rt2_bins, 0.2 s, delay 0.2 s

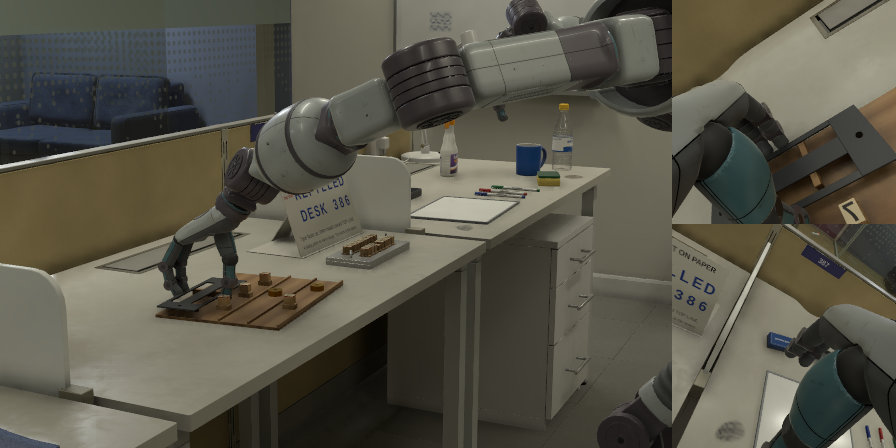R 647 -248 288, 0 0 -100, 100 0 0, 119, tips 21 -14 152, 30 130 154, 6 130 155. L 743 606 30, 1 1 -100, -96 -27 -1, 71, tips 22 -13 153, 30 -103 154, 6 -104 154. Base. Camera -602 2032 555, 58 -79 -20, -81 -59 0

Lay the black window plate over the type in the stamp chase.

0 128 128 128 128 128 128 0 128 128 128 128 128 128 128 128 128 128 125 137 128 128 128 136 128 129 129 128 127 129 128 127 128 128 128 128
